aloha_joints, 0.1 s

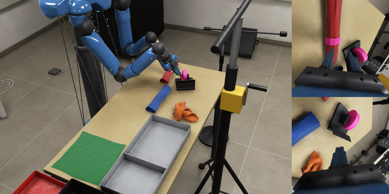R joints -13 26 110 15 -107 42, 597 -35 161, 39 35 -85, 26 85 47, 1. L joints -19 -5 137 -10 -101 -76, 450 130 89, 53 0 -85, 85 0 53, 40. Torso joints 655. Base. Camera 1190 -1476 1165, -40 69 -60, 89 46 -6
[-0.329, -0.087, 2.388, -0.176, -1.770, -1.323, 0.43, -0.235, 0.456, 1.913, 0.261, -1.860, 0.741, 0.02, 0.655, 0.000, 0.000, 0.000]

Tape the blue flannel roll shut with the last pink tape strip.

[-0.329, -0.087, 2.388, -0.177, -1.770, -1.323, 0.43, -0.254, 0.435, 1.952, 0.162, -1.879, 0.846, 0.00, 0.655, 0.000, 0.000, 0.000]
